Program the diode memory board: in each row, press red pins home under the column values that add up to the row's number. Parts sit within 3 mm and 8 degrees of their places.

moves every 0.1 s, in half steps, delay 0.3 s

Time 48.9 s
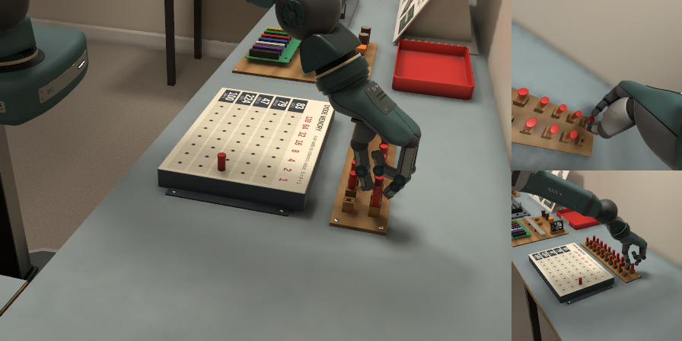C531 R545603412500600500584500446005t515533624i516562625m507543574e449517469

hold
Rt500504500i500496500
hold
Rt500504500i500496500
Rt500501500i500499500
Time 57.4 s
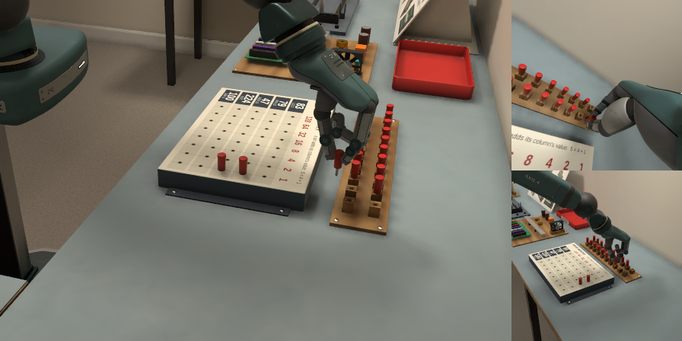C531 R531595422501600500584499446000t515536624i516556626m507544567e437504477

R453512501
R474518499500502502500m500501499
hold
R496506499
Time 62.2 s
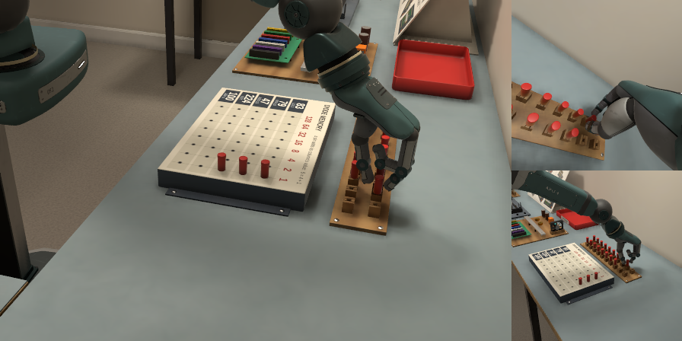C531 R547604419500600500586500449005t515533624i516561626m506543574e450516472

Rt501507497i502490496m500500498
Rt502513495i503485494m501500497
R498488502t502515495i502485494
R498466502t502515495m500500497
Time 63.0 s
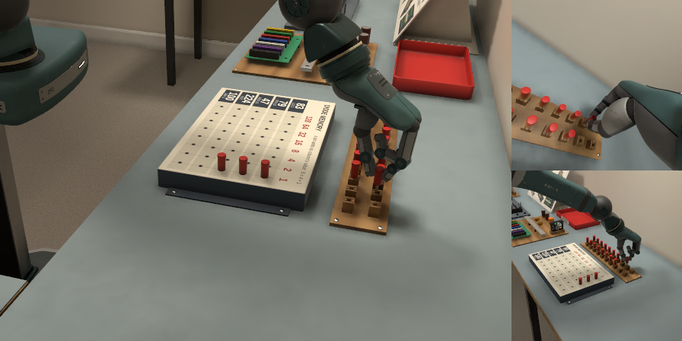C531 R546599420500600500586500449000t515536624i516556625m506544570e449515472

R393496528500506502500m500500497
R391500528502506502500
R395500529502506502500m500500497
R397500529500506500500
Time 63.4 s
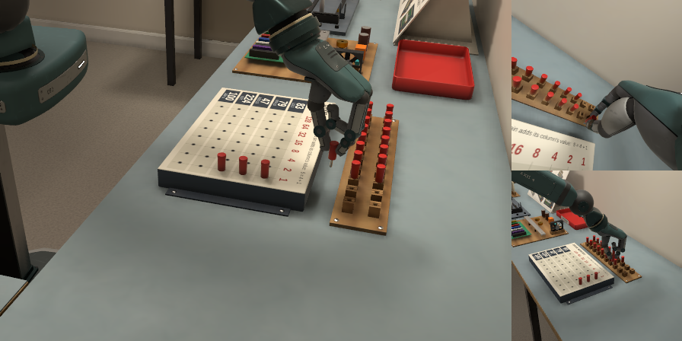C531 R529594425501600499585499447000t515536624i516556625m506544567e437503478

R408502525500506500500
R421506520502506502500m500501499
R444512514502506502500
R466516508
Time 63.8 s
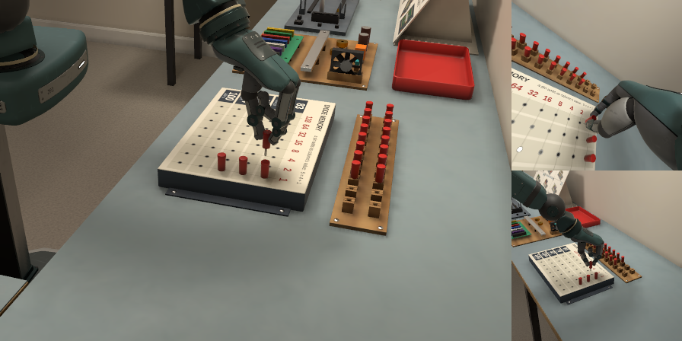C531 R507594431501600499582499443000t515536624i516556625m507544564e422494486

R483514503
hold
hold
R500500500
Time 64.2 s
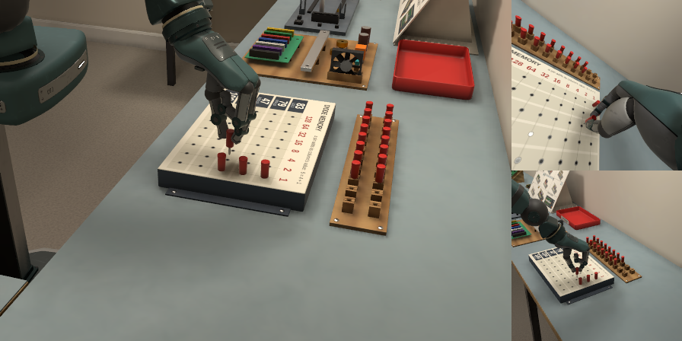C531 R497597434500600500581500441000t515536624i516556625m507545563e414491490

hold
R500502500
R500504500
R500510500
R500516500
R500516500
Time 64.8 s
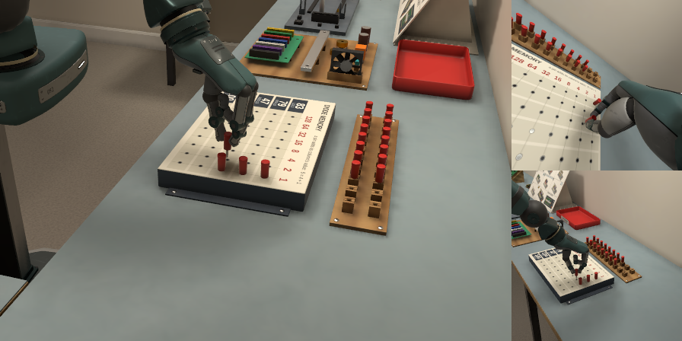C531 R496597434500600500581500441000t515536624i516556625m507545563e415491490

R498510502
R498508502
hold
hold
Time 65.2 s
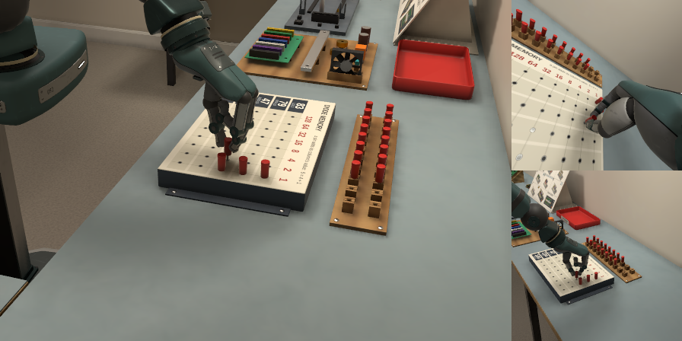C531 R497600434500600500581500441000t515536624i516556625m507545563e416492489

hold
R498508502t503521492i504479491
R498512502t503522491i504478490
R500518500t503523491i504477490
R500522500i504477489
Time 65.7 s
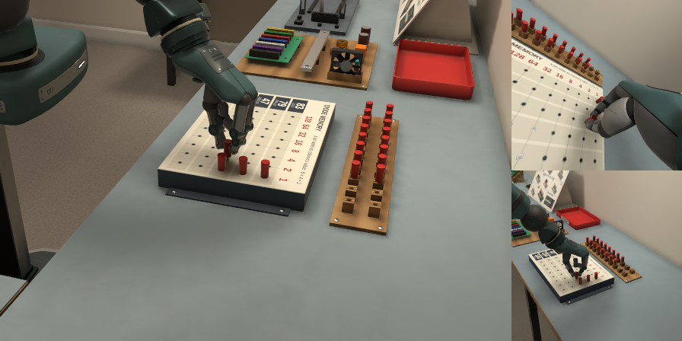C531 R496600434500600500581500441000t515536624i516556625m507545563e416492488

R498520502
R498514502
hold
hold
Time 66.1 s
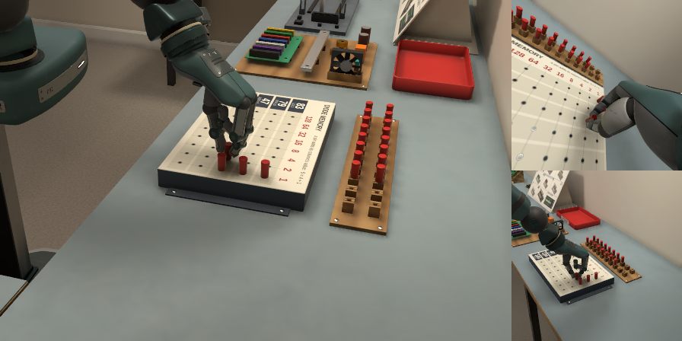C531 R496602434500600500581499441000t515536623i517556625m507545563e417492488

R500508500t502512496i501488495
R500506500t500501500i500500501
R500502500t500498500i500502500
R500496500t500497500i500503500
R500482500
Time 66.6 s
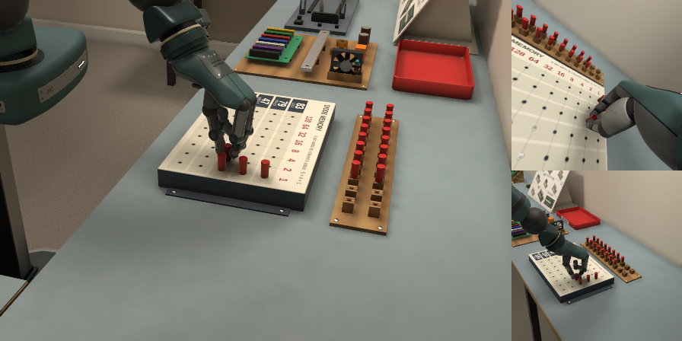C531 R496602434501600500581499441000t515536624i517555625m507545563e417492488

R506470499
R531466496500496500500
R563470492500494500500t500501500i499502500m500498503
R587482490500490500500m500497505
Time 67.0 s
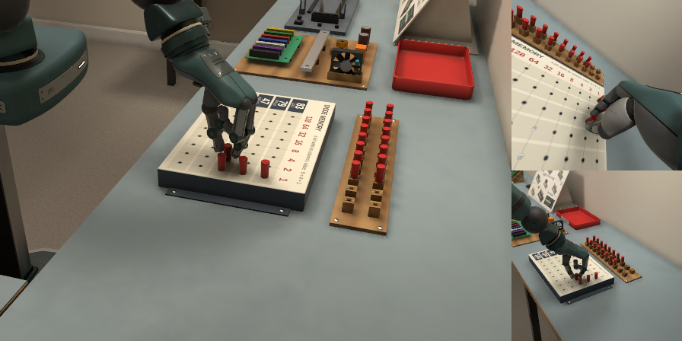C531 R496601434500600500581500441004t514533624i517559626m507545563e416492488

R602492489500490500500t501500501m500499507
R610500488500490500500i499501500
R610502488500492500500m500500503
R605504492500492498500m500500502
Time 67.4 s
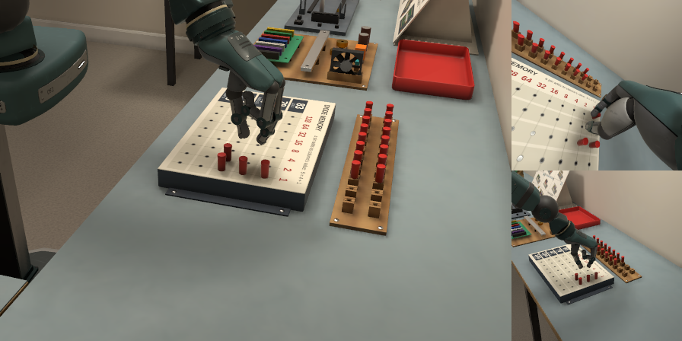C531 R507595432500600500583500444004t514533624i516560626m507543566e421494487

R595510492498494498500m500500502
R570526495498494498500m500500502
R544538496m500500502
R518536499m499501502
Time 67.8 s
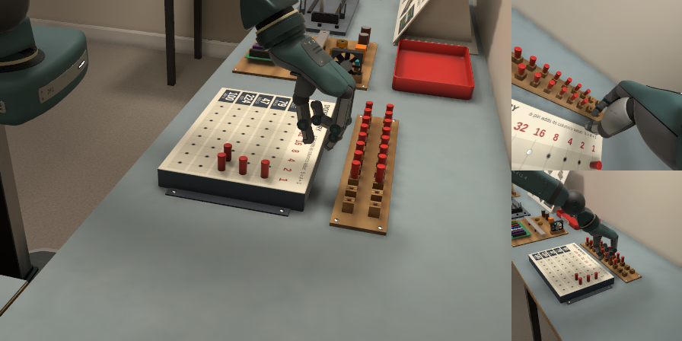C531 R529595430499600500586501450005t515533625i516561626m507542571e435502480

R506528501
R500516500
R500506500500500500500
hold
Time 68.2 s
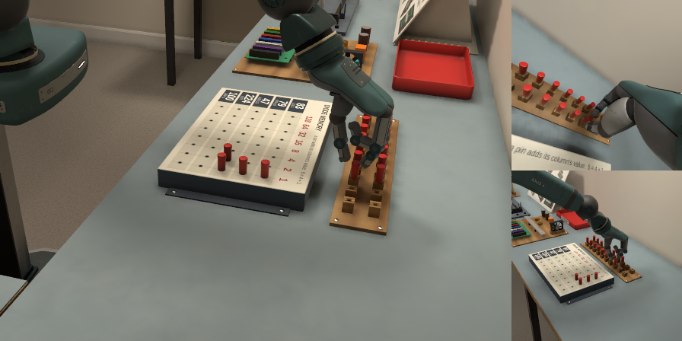C531 R540602429500600500588500452005t515532625i515561626m506543573e444509477

hold
Rt500506500i501494500
hold
Rt500506500i501494500
Rt500504498i500496498
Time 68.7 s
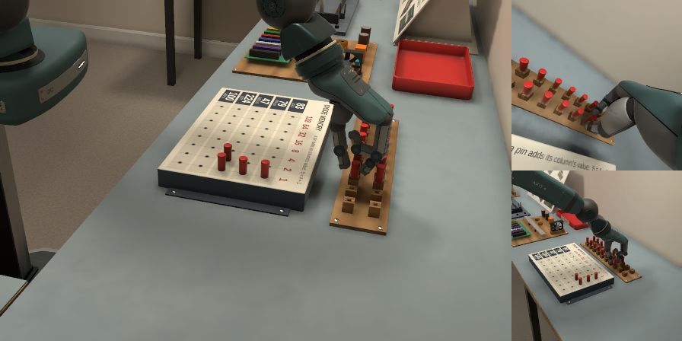C531 R540604429500600500588500452005t515532625i515561626m506543574e445509477

Rt501510496i501490496m500500498
Rt501515494i502484494m501500497
R500498500t502516494i503484494
R500480500m500500497
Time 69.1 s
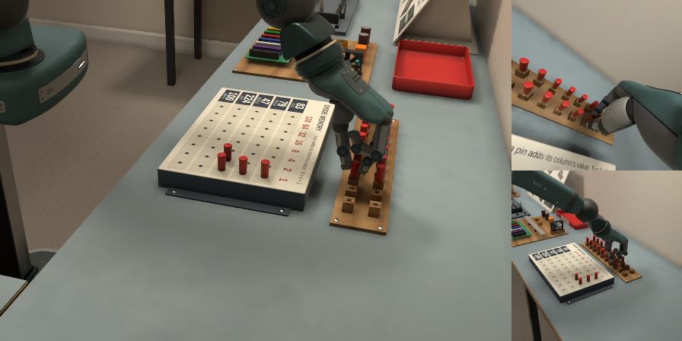C531 R540604429500600500588500452000t515536625i516558626m506543574e445509477

R494462501m500500497
R467454504500502500500m500500497
R434460506500506500500m500500497
R409476507500508500500
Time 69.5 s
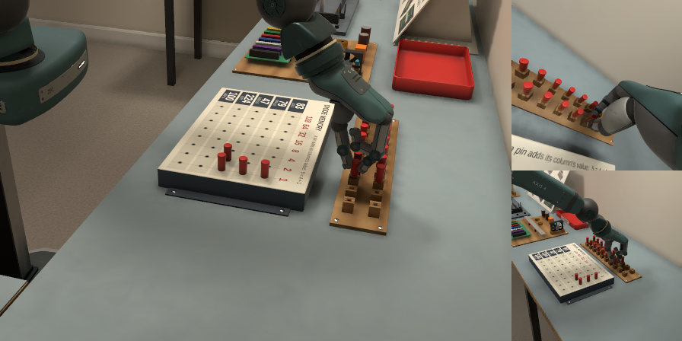C531 R540603429500600500588500452000t515537624i516557626m507544571e444509477

R399490507500508500500m500500497
R401498508500508502500
R409500507502508502500m500500497
R422504505502508502500
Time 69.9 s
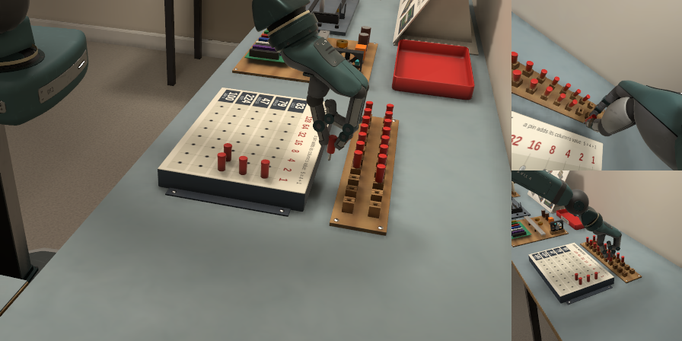C531 R528595430501600500586499449000t515537624i517557626m506544567e434501481

R436508504500506502500
R457514502500504500500m500501498
R478516500
R490512498
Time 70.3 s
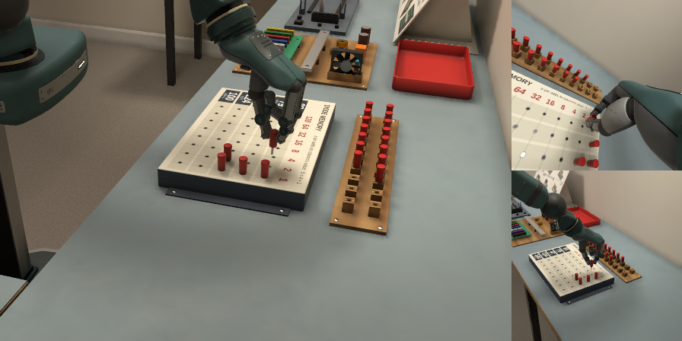C531 R510595432500600500583500444000t515537624i517557626m506544564e422494486

R496506497
hold
hold
hold
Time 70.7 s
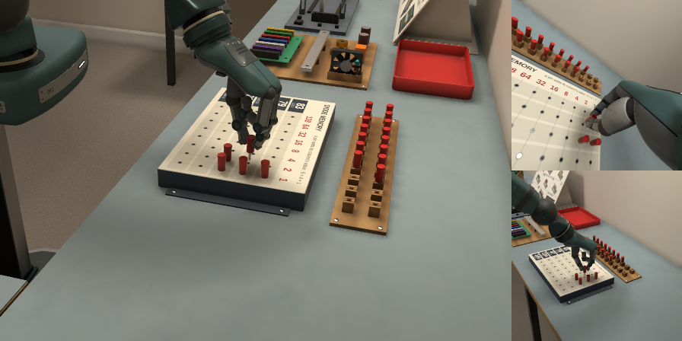C531 R504597432500600500582500443000t515537624i517557626m506545562e419493487

R500504500500500500500
R500512500
R498516500
R498512500
R498508502
